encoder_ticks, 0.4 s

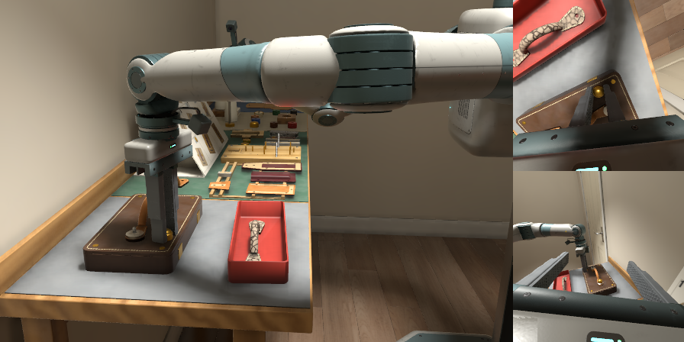R joints 56 29 -35 94 -74 51 -24, 711 -15 283, 24 97 -7, 93 -25 -26, 128. L joints 94 47 -99 77 -86 85 13, 698 394 52, 0 0 -100, 28 96 0, 24. Torso joints 610. Base. Camera 456 1162 398, 11 -95 -29, -99 -11 0
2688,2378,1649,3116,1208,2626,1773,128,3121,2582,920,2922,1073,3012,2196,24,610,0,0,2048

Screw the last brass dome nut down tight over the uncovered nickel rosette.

2688,2378,1649,3116,1208,2626,1773,128,3136,2576,924,2907,1082,3029,2326,0,610,0,0,2048
